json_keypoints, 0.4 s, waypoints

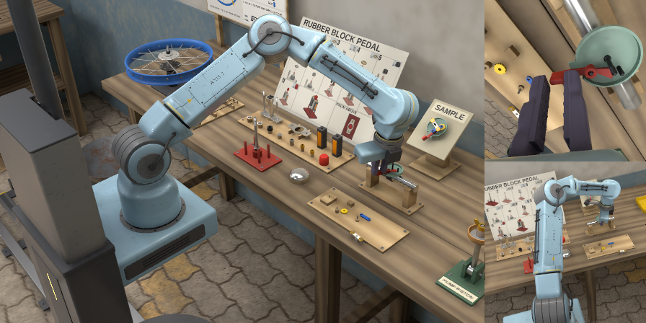R 534 -333 908, 6 17 -98, 93 -36 0, 14. Camera -432 -1065 1768, 49 66 -57, 77 -63 -7
{"arm": {"points": [527.1, -353.3, 1026.3, 518.3, -327.0, 908.3, 550.3, -339.2, 908.2]}}

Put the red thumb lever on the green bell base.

{"arm": {"points": [527.7, -353.0, 1024.1, 512.5, -324.6, 906.1, 556.6, -341.4, 905.8]}}
